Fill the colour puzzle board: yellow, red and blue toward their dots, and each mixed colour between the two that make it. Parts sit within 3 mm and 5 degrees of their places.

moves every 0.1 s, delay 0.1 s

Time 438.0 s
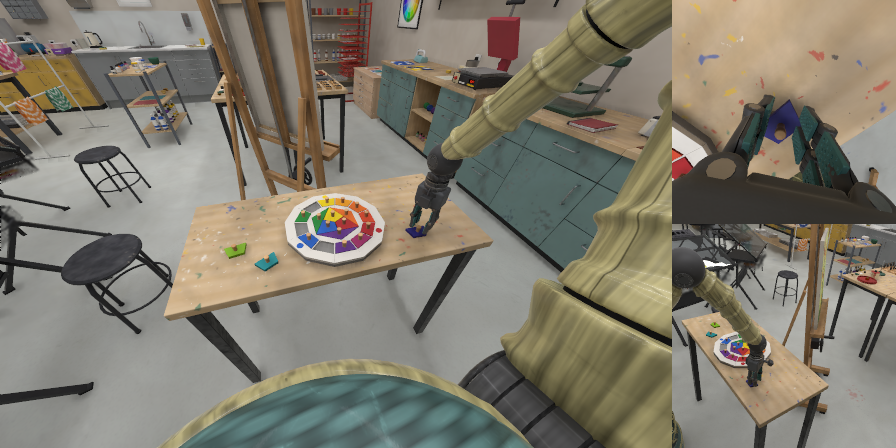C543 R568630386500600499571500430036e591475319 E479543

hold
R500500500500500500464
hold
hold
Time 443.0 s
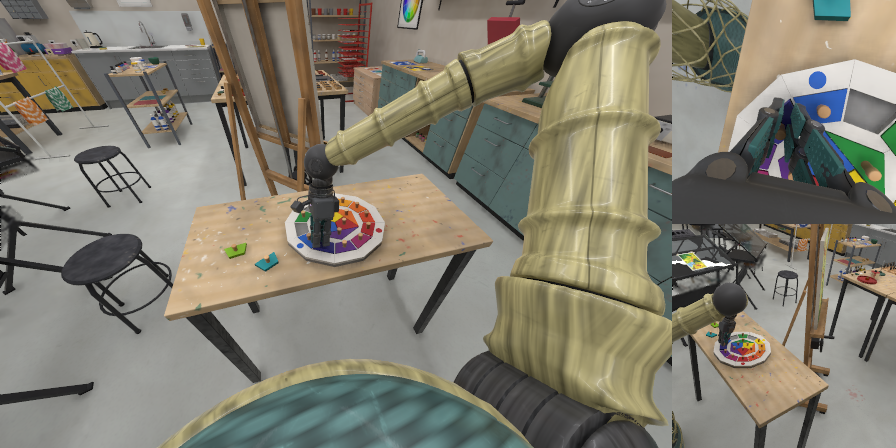C543 R484625363495598478470519593012e587506353 E479543

R499501498509500498500
R499502497511500497500
R499502497511500497500
R498503496510499497500
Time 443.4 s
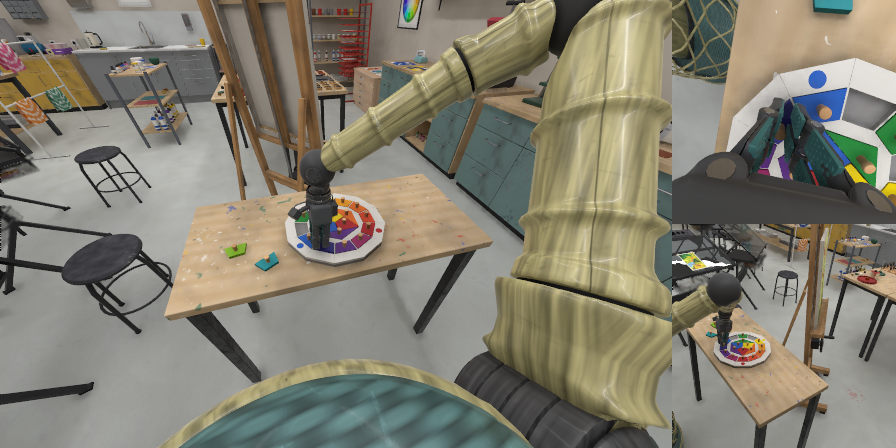C543 R484626362499600492470507595012e581498350 E479543

R499502497506500498500
hold
R500500500500500500500
hold
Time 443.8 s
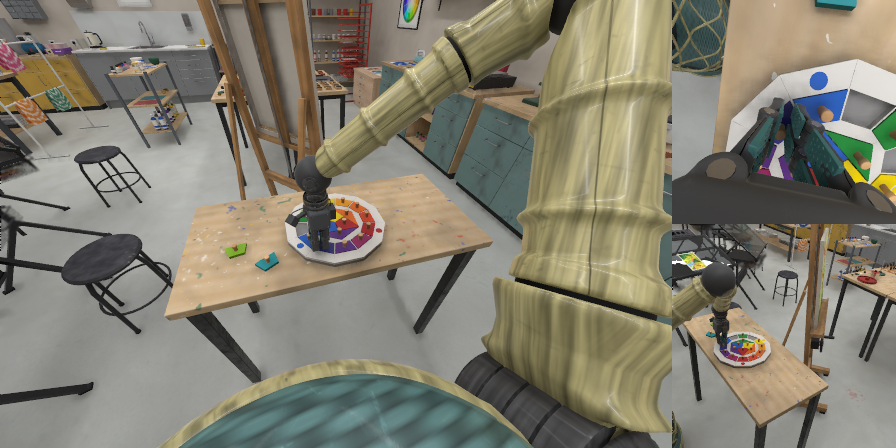C543 R484626362501600500470500596012e575492347 E479543

R499500500500500500511
hold
hold
hold
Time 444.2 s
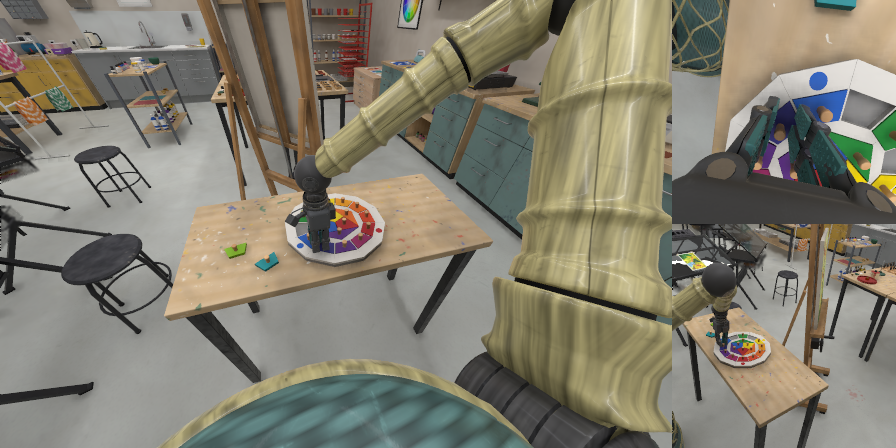C543 R484627362501600500470501595024e574492347 E479543

R499498499
R497494499500501500500
R492489498500504500500
R481486496500509500500
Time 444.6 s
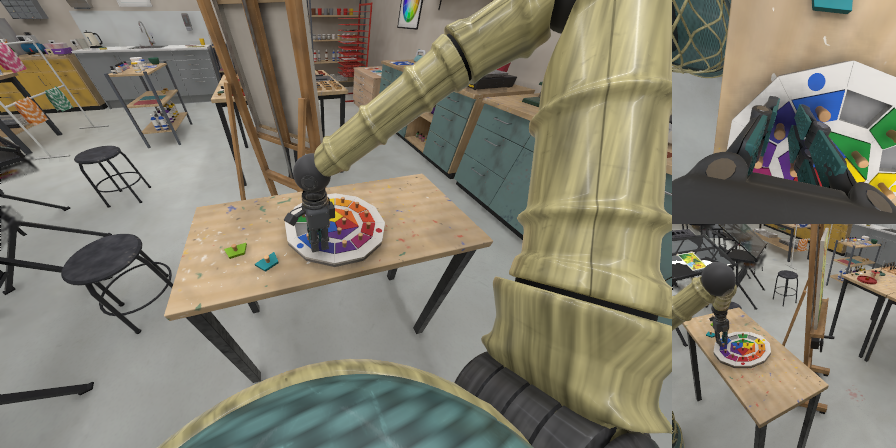C543 R483625361501600500472501596024e574492346 E479543

R470486494500514500512e472488496
R458490491500521500500e457486496
R449494489500526500500e443485493
R444500488500527500500e435487492
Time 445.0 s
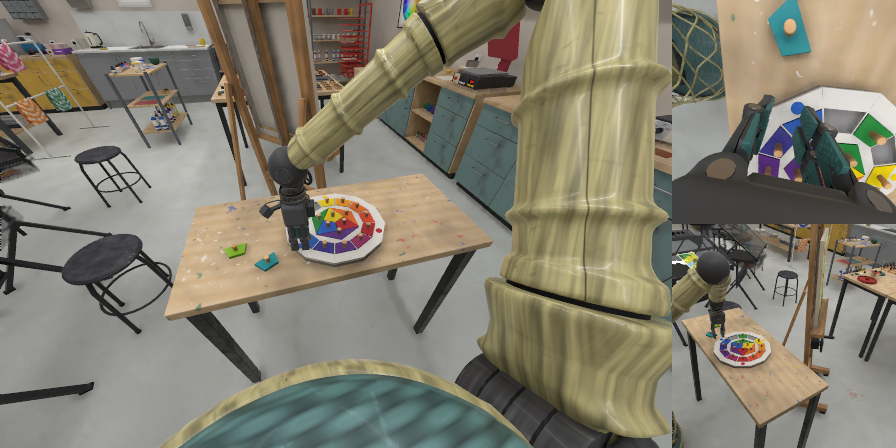C543 R468620358501600500498500600036e562486344 E479543

R445507488500526501500e435492492
R455510490500522501500e445496493
R467510493500517501500e459499494
R480507496500511501500e475500496
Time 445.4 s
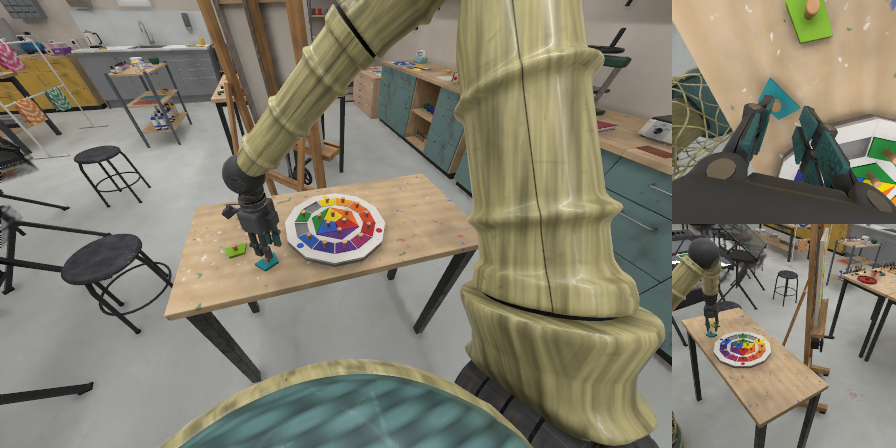C543 R446622354501600499534500594036e534482340 E479543

R490504498500506501500e488500498
R496501499e496500499
hold
hold
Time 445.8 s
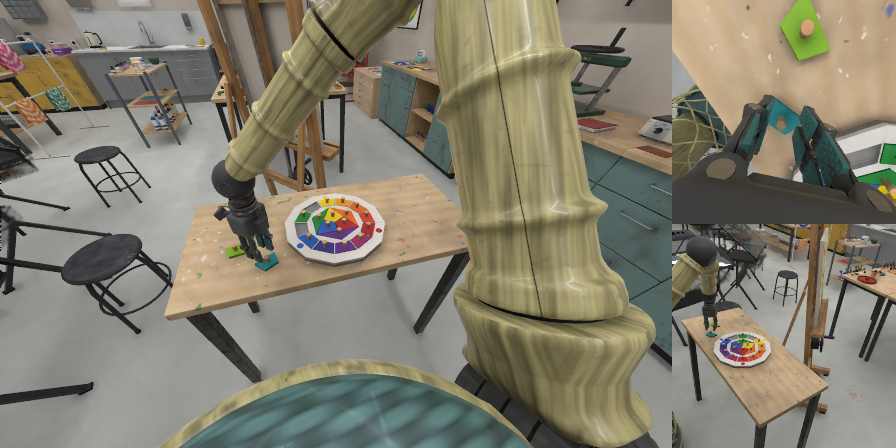C543 R442624353501600499542500591036e526482339 E479543

hold
hold
hold
R501501499
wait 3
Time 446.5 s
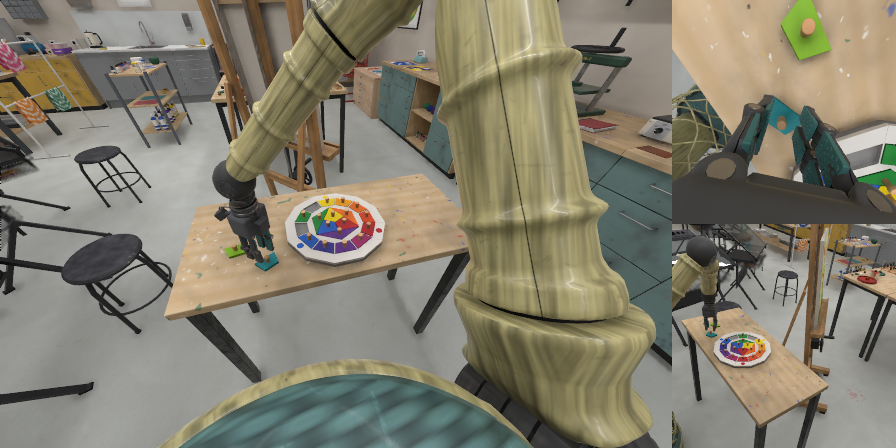C543 R442624353500600499541500591036e526482339 E479543

R500507500
R501514500
R500515500e493506505
R500510500e494505504
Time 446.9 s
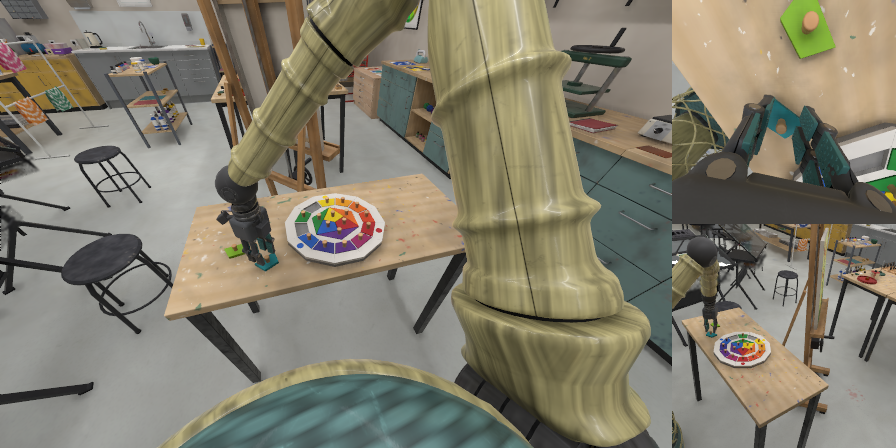C543 R442628353501600499541500591036e525483340 E479543

R500505500e497502501
Re498500500
hold
R500500500501500500464
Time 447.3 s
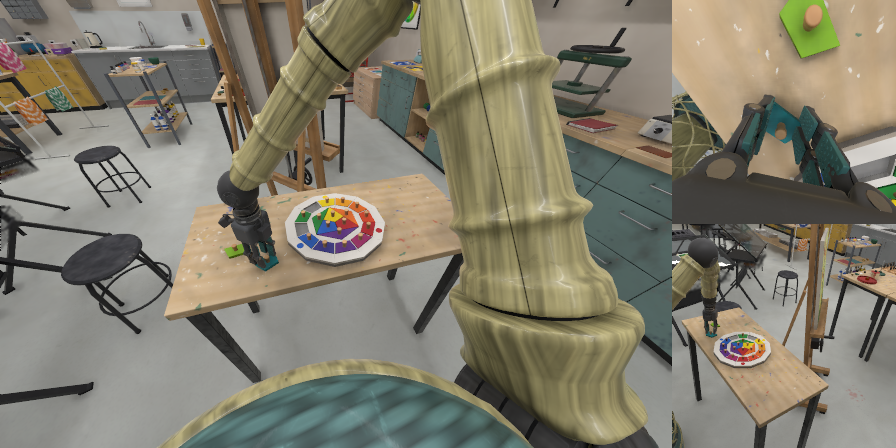C543 R442630353500600499542500591036e523485341 E479543

R500500500
R500499500500500500500
R500499500
hold
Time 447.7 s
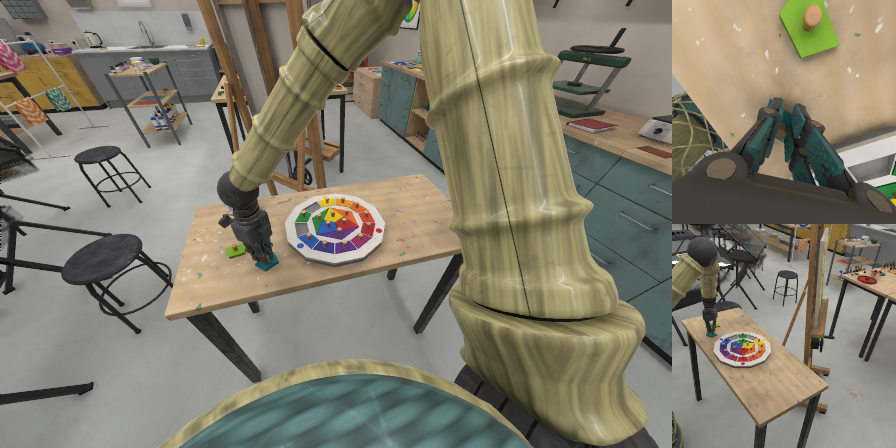C543 R443630353501600500542500591013e523484340 E479543

hold
hold
hold
R500493501500499500500
R501485503500497500500
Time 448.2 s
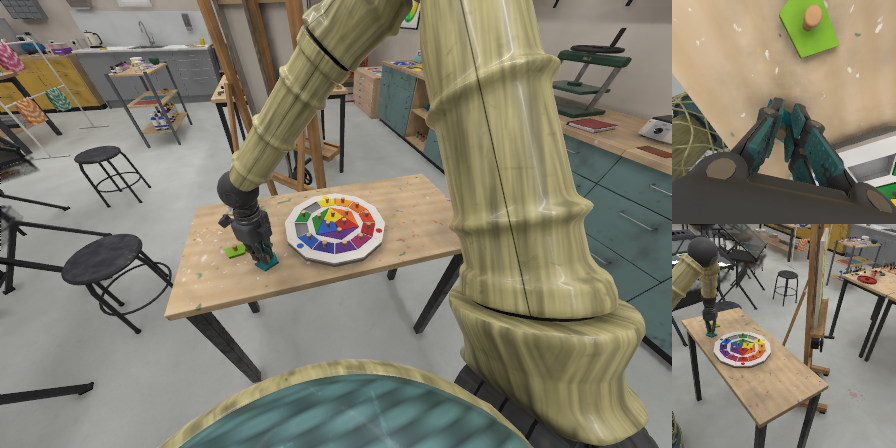C543 R442630353501600500542500591012e523484340 E479543

R505479506500493500500e523498502
R508477510500489500500e529501505
R510477515501484500500e534503508
R512478518501479501500e538506511
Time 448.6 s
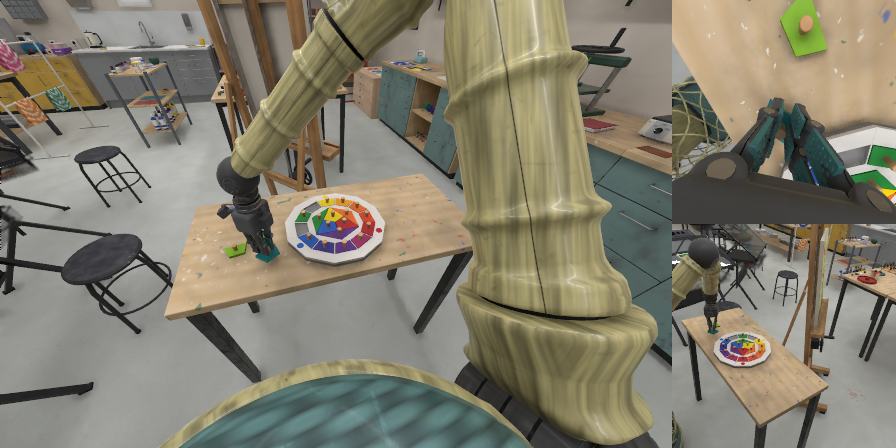C543 R444622356500600500532500595012e532483341 E479543

R516485521501475503500e541511514
R518491524502473504500e545517516
R520496526502472505500
R520499526502472507500
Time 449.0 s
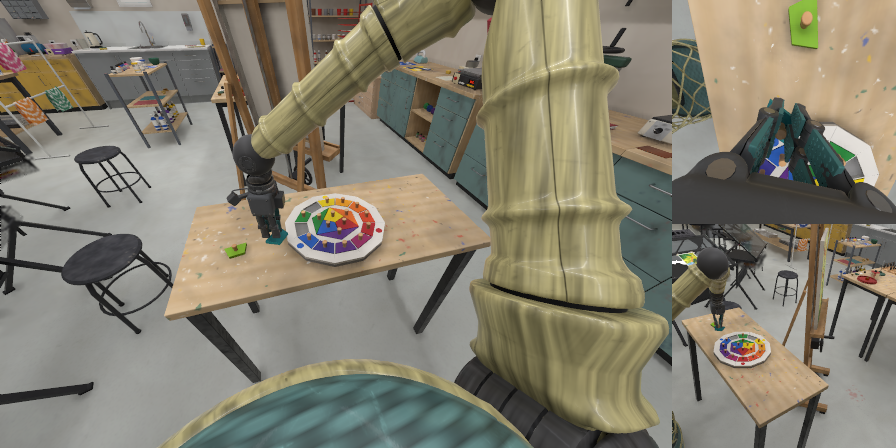C543 R451615365495600502495498600012e550488347 E479543

R519502524501473508500
R518505522500475508500
R516509519500480507500
R512510514500485506500e532531513
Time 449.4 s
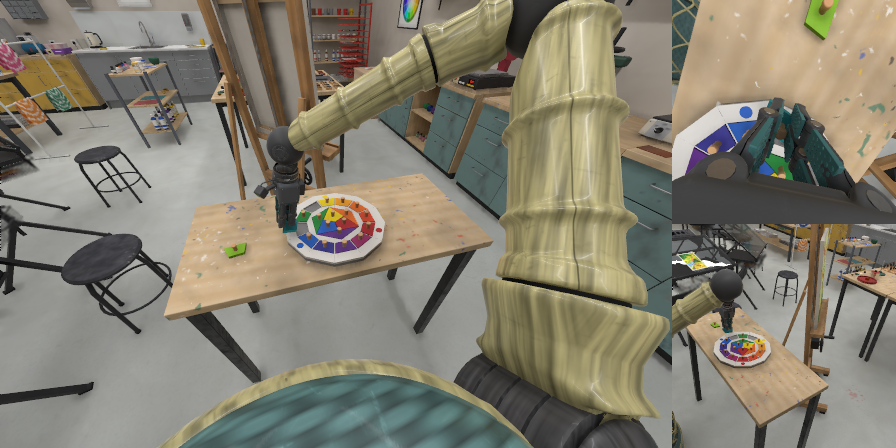C543 R459615376484599498455494589012e572501355 E479543

R508510509500490504500e521524510
R505510506499494503500e511515506
R501507502e504508503
R500504500500499500500
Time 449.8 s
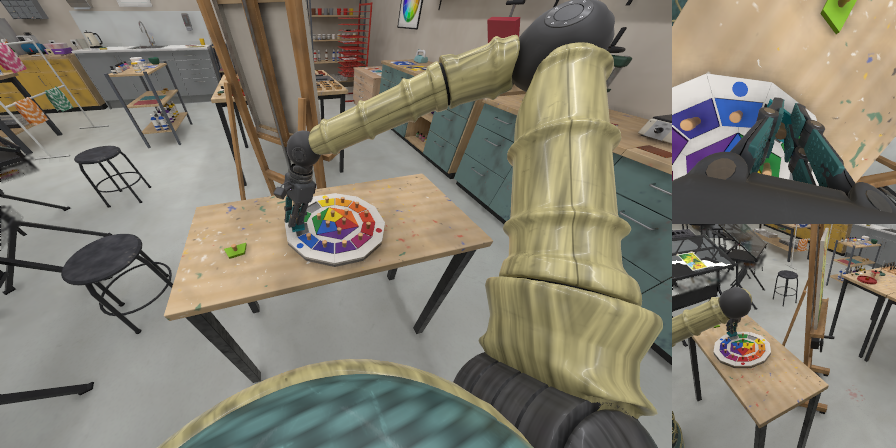C543 R463620381477597494441491580012e582512359 E479543

hold
hold
hold
R501503500
R502507500500500499500
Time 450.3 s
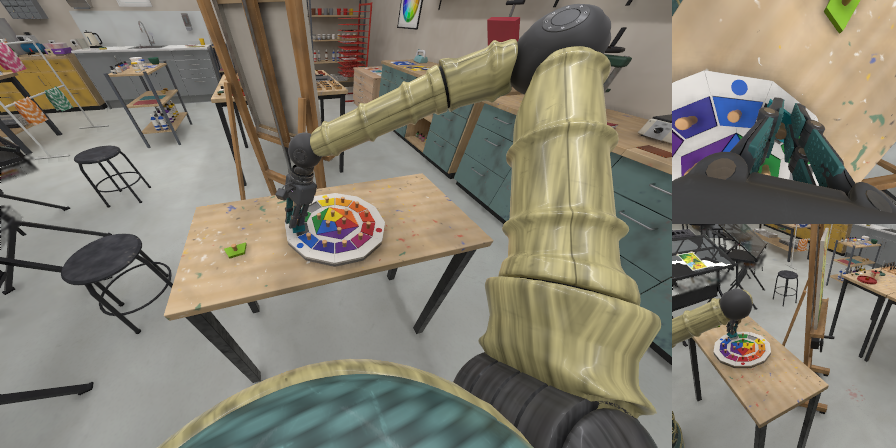C543 R463621381477597494440491580012e582513360 E479543

R504507501
R504505501
R504503501501500499500
R504502501501500498500
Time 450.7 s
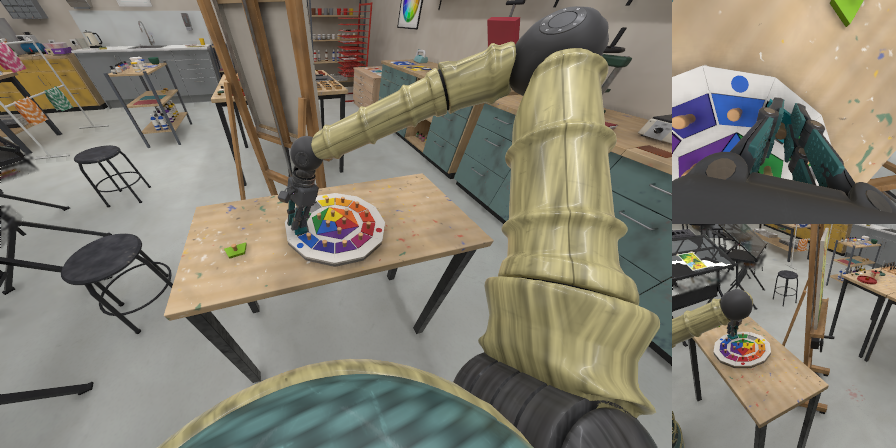C543 R465623381478597494440492580012e582514360 E479543

R502502500501500496500
R500501499502500493500
R498502499503500491500
R497503499503500489500
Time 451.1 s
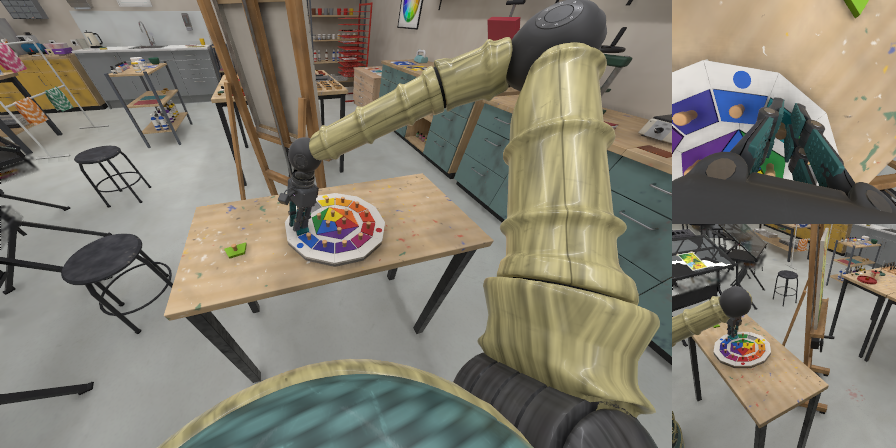C543 R466624381484599496440494580012e578511360 E479543

R496504499503500489500e467488501
R496504499503500490500
hold
R499500499500500498500
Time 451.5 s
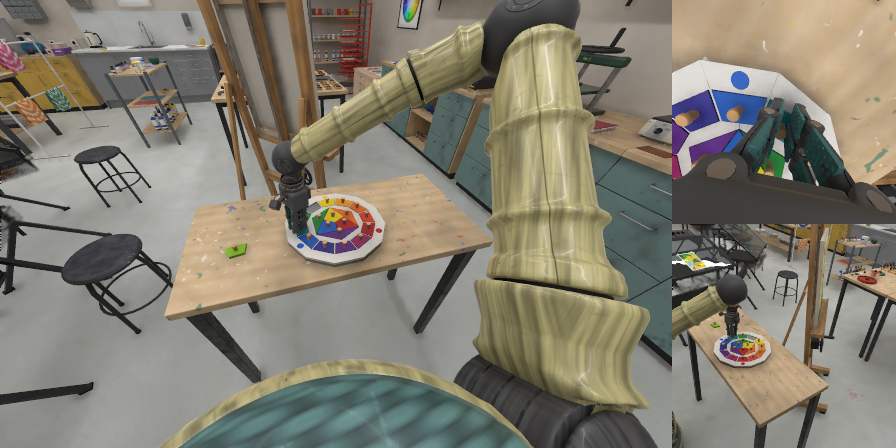C543 R465627381500600500439500579012e565506359 E479543

hold
hold
hold
hold
